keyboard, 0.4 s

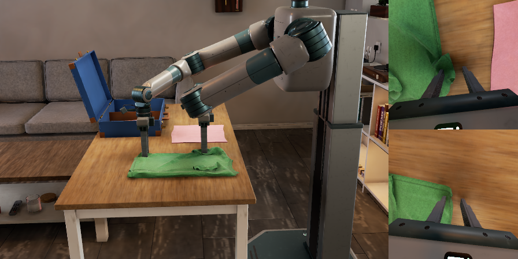R -231 686 1752, 0 100 -7, -2 7 100, 44. L 28 685 1783, 0 100 -8, -2 8 100, 56. Base. Camera 701, -1 32 95, 100 2 0

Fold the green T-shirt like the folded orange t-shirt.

R> r1 s6 x16 L> f1 s7 x20
